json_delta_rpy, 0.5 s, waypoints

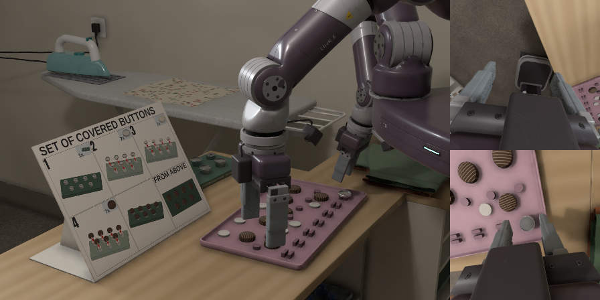R 76 -391 856, 18 -23 -96, -78 -63 0, 47. L 534 191 1040, 0 0 -100, 0 -100 0, 94. Base. Camera 910 1104 1503, -31 -89 -33, -95 33 0

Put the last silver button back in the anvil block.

{"right": {"position": {"x": -7.4, "y": 8.4, "z": -49.6}, "rotation": {"roll": 0.8, "pitch": -0.4, "yaw": 0.3}}, "left": {"position": {"x": 0.6, "y": -0.3, "z": -0.3}, "rotation": {"roll": 0.0, "pitch": -0.1, "yaw": 0.0}}}
